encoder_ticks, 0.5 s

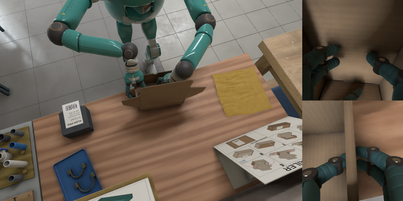R joints 119 59 -81 104 -121 76 -10, 649 -115 814, 59 -3 -81, -5 -100 0, 3, tips 0 -11 143, 12 10 144, -12 10 144. L joints 114 35 -59 55 -85 89 41, 639 8 802, -8 -33 -94, 100 -6 -7, 41, tips 0 30 145, 12 -28 147, -12 -28 147. Torso joints 301. Base. Camera 990 -129 1646, -35 9 -93, 22 98 1
3400,2717,1129,3229,670,2908,1939,3,0,-11,143,12,10,144,-12,10,144,3344,2451,1379,2675,1086,3061,2519,41,0,30,145,12,-28,147,-12,-28,147,301,0,0,2048

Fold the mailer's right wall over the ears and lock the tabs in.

3372,2698,1099,3247,547,2911,2010,0,0,-6,142,12,4,142,-12,5,143,3333,2445,1372,2662,1080,3054,2510,42,0,30,146,12,-31,149,-12,-28,147,300,0,0,2048
